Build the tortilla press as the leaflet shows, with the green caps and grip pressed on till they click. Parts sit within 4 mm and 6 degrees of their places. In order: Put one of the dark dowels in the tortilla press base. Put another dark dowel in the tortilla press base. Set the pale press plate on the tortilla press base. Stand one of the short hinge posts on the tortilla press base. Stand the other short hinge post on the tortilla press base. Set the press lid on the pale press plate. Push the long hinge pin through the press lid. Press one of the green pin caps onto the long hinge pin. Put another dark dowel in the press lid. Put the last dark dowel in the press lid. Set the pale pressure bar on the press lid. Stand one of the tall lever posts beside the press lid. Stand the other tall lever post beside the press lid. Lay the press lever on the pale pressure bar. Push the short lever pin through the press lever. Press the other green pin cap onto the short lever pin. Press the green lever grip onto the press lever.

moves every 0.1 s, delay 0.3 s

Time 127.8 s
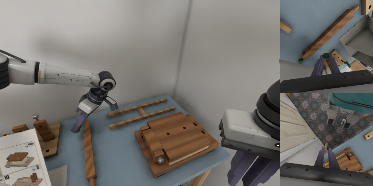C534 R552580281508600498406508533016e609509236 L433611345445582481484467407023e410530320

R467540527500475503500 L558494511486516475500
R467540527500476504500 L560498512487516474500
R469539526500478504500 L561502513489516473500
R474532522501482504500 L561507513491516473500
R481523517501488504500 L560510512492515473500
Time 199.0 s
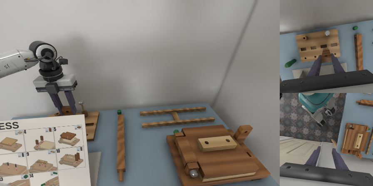C534 R590552254500600500490500599050e622509190 L424597354499600501599500510039e380539294

L501500499
hold
hold
B500500496
B500500485
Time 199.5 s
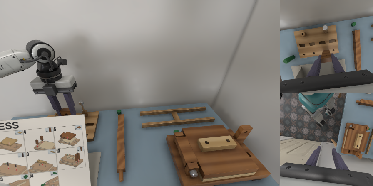C534 R590552254500600500490500599050e622509190 L425596349500600500599500511039e379539292

B500500470
R501500499 L501499500 B500500454
B500500442
L502499501 B500500435
B500500432
B500500433
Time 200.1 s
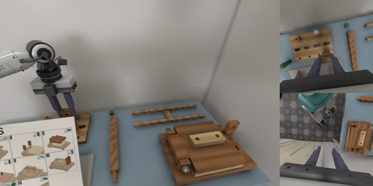C534 R590552253500600500490500599050e623509190 L426596349500600500599500510039e379539292

R500500499 B500500437
B500500446
R500500500 L499500499 B500500459
B500500474
R499500501 B500500489
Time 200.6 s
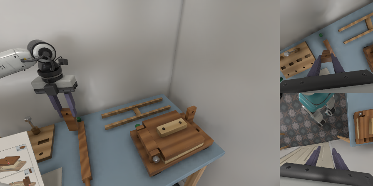C534 R590552253500600500490500599050e622509190 L426595350500600500599500511039e379539292

R499500501 L498500500
L499500500500500499500
L500500500
R500500500
hold
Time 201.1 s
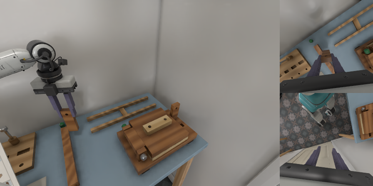C534 R590552253500600500490500599050e622509190 L425595349500600500599500510039e379539292

hold
L519494498502499497500
L540487495503497493500
L553481492504495491500
L558479489504494489500
L559477488504493488500
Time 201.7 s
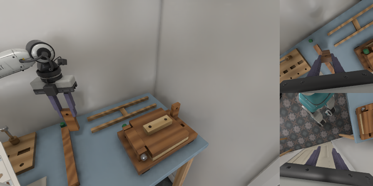C534 R590552254500600500490500599050e623509190 L429595349502600501599498511039e379539292

L559477487503491489500
L559478489502491491500
L560480492501492492500e522482524
L560483496500492494500
L560485499499493496500
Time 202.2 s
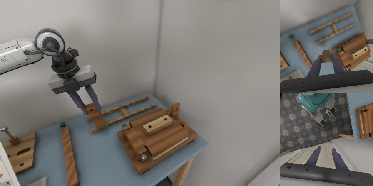C534 R590552254500600500490500599050e623509190 L459583343520597510595478523039e383536299

L561489503499493498500
L561491506499494499500
L561493508498495499500e555479524
L560495509498495500500
L559498511498495502500
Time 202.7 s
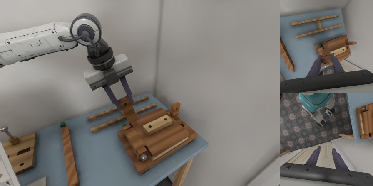C534 R590552254500600500490500599050e622509190 L492574341526596513589471536039e403524315

L559502513498496503500
L558506515498496503500
L555511515497496504500
L548517515497497506500
L542522516497497507500
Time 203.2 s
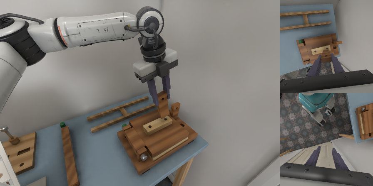C534 R590552254500600500490500599050e622509190 L525573346522597510586476545039e437516325

L532528515497498507500
L520534513497500508500
L507534510498501507500
L497530506498501506500
L493520504499501504500
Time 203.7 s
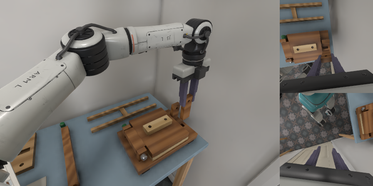C534 R590552254500600500490500599050e622509190 L551583353510599504585490552039e475522321

L495511502
L498504502500500501500
hold
hold
hold
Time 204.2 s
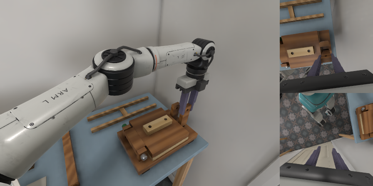C534 R590552254500600500490500599050e622509190 L552596355501600501586499551039e487530316

hold
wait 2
L499500500
hold
L498501501
L499502501
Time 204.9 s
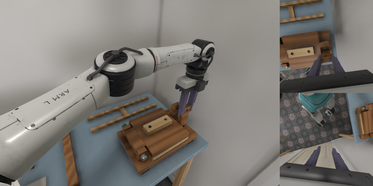C534 R590552254500600500490500599050e622509190 L551596356500600500586500551039e488530316

L499504500
L500505499
L500505500
L500505501
L500506500
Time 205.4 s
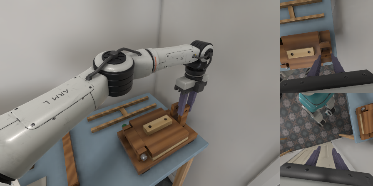C534 R590552254500600500490500599050e622509190 L551598356500600500586500551039e487531316

L500506500
L500505500
L500505500
L500506500
L500506500
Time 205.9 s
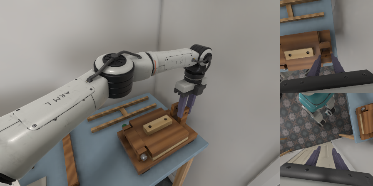C534 R590552254500600500490500599050e622509190 L551601356500600500586500551039e487532317

L500505500
L500505500
L500507500
L500500500
hold
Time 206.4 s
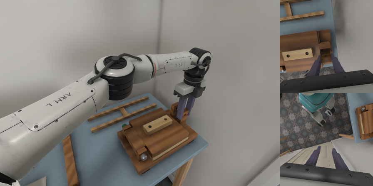C534 R590552254500600500490500599050e622509190 L551603356500600500586500551039e487534317

hold
hold
hold
hold
L500500500500500500511
hold
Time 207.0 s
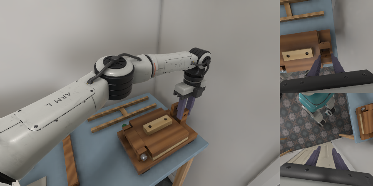C534 R590552254500600500490500599050e622509190 L551603356500600500586500551039e487534317

hold
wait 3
L500491500
L500481500
L500475500
L498475500
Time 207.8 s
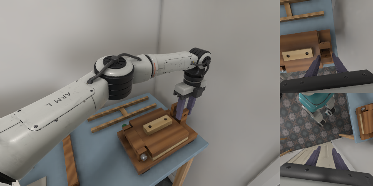C534 R590552254500600500490500599050e622509190 L551603356500600500586500551050e486534317

L491477500
L482480499
L467485497499500500500
L454490494499501500494
L445495492
